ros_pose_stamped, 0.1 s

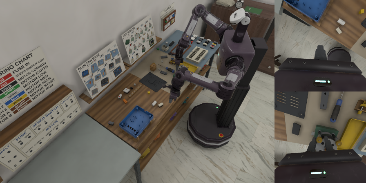R 453 -111 143, 0 0 -100, -22 -98 0, 29. L 512 375 237, 20 6 -98, -7 -99 -8, 0. Base. Camera 562 1321 1440, 14 -64 -76, -99 -14 -6
right_pose: {position: {x: 0.4533, y: -0.1109, z: 0.1432}, orientation: {x: -0.994, y: 0.111, z: -0.001, w: 0.000}}
right_gripper: {position: 0.0287}
left_pose: {position: {x: 0.5118, y: 0.3753, z: 0.2369}, orientation: {x: -0.994, y: 0.041, z: -0.097, w: 0.037}}
left_gripper: {position: 0.0000}
base: {forward: 0.0000, left: 0.0000, turn_left: 0.000}

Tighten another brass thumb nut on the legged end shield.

right_pose: {position: {x: 0.4533, y: -0.1108, z: 0.1433}, orientation: {x: -0.994, y: 0.111, z: -0.001, w: 0.000}}
right_gripper: {position: 0.0000}
left_pose: {position: {x: 0.5118, y: 0.3754, z: 0.2368}, orientation: {x: -0.994, y: 0.041, z: -0.097, w: 0.036}}
base: {forward: 0.0000, left: -0.0001, turn_left: 0.000}
